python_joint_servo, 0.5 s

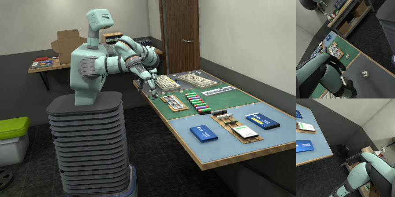R joints 103 24 82 111 -30 -114 -18, 379 -591 1052, 0 0 -100, 60 -80 0, 81, tips 13 -10 103, 18 89 104, 3 90 105. L joints 60 66 -43 129 106 -73 13, 412 113 883, 1 0 -100, -21 98 0, 18, tips 14 -18 91, 14 -59 92, 5 -37 63. Torso joints 170. Base. Camera 405 -1626 1413, -2 94 -35, 100 -1 -9
right.servo_j([1.791, 0.418, 1.424, 1.942, -0.529, -1.998, -0.306])
right.gripper.move(0.081)
right.move_thumb(0.013, -0.010, 0.103)
right.move_index(0.018, 0.089, 0.104)
right.move_middle(0.003, 0.090, 0.105)
left.servo_j([1.045, 1.156, -0.757, 2.246, 1.855, -1.280, 0.222])
left.gripper.move(0.018)
left.move_thumb(0.014, -0.018, 0.091)
left.move_index(0.014, -0.059, 0.092)
left.move_middle(0.005, -0.037, 0.063)
torso.move(0.170)
base.move(0.000, 0.000, 0.000)

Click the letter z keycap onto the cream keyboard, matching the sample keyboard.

left.servo_j([1.038, 1.080, -0.793, 2.172, 2.087, -1.392, -0.190])
left.gripper.move(0.015)
left.move_thumb(0.014, -0.019, 0.091)
left.move_index(0.014, -0.058, 0.092)
left.move_middle(0.004, -0.037, 0.062)
